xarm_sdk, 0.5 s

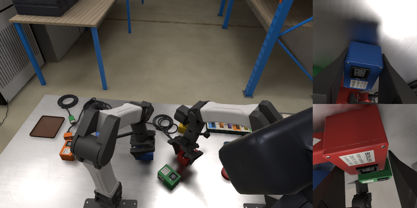R 269 13 32, -42 34 -84, -66 -75 2, 75. L 293 223 36, -2 -17 -99, 100 0 -2, 55. Camera -239 135 817, 73 1 -68, 2 -100 2
right.set_servo_cartesian([268.7, 12.9, 31.7, 178.5, 32.7, -42.3])
right.set_gripper_position(849)
left.set_servo_cartesian([292.6, 222.8, 36.1, -179.1, 9.8, 90.0])
left.set_gripper_position(621)

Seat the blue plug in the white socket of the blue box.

right.set_servo_cartesian([268.4, 12.5, 32.0, 178.4, 32.7, -42.1])
left.set_servo_cartesian([292.0, 222.3, 34.2, -178.6, 9.6, 89.4])
left.set_gripper_position(848)
